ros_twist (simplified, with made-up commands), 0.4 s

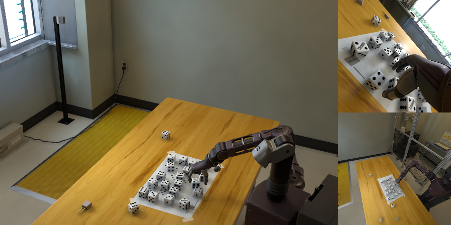R 517 -265 65, 0 -1 -100, 91 40 0, 57, tips 13 4 105, 20 74 105, 5 74 106, -8 33 55, -18 33 50. Base. Camera -345 1080 1261, 54 -70 -47, -78 -62 2

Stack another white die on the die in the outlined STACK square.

twist: {linear: {x: 0.065, y: -0.071, z: -0.012}, angular: {x: 0.05, y: 0.00, z: 0.52}}
gripper: {position: 0.057}
thumb: {thumb_x: 0.000, thumb_y: 0.000, thumb_z: 0.000}
index: {index_x: 0.000, index_y: 0.000, index_z: 0.000}
middle: {middle_x: 0.000, middle_y: 0.000, middle_z: 0.000}
ring: {ring_x: 0.000, ring_y: 0.000, ring_z: 0.000}
little: {little_x: 0.000, little_y: 0.000, little_z: 0.000}
cmd_vel: {linear: {x: 0.000, y: 0.000}, angular: {z: 0.000}}
